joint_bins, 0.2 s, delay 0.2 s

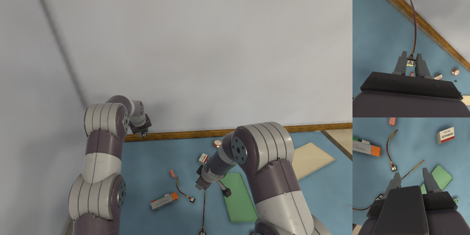R joints -22 34 12 114 28 0 -69, 459 -24 120, 32 13 -94, 85 -48 22, 60. L joints 11 46 -1 82 0 34 -150, 618 303 212, 34 7 -94, 62 -77 17, 25. Torso joints 753. Base. Camera 28 22 821, 77 14 -63, 18 -98 0

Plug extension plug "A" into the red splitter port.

127 133 119 133 128 127 129 162 129 128 128 128 130 128 126 1 128 128 128 128
